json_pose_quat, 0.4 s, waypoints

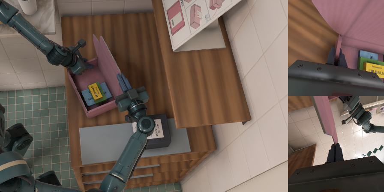R 563 -77 999, 18 98 0, -98 18 3, 2. L 553 123 798, 61 -11 -79, -16 -99 1, 9. Base. Camera 176 -526 2156, 32 27 -91, 80 -59 11
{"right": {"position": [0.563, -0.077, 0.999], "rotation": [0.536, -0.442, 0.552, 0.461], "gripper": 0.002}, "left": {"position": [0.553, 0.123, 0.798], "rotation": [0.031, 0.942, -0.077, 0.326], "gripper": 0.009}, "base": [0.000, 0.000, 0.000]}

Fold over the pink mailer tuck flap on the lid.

{"right": {"position": [0.555, -0.075, 0.997], "rotation": [0.585, -0.505, 0.497, 0.395]}, "left": {"position": [0.553, 0.123, 0.797], "gripper": 0.007}}
